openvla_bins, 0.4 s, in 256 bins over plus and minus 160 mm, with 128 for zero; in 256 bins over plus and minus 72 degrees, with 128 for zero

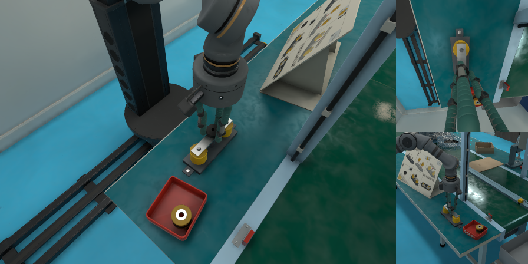R 38 -5 575, -1 57 82, 100 0 2, 33. Camera 1299, 1 -57 -82

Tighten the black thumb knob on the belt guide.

128 128 128 128 114 108 87
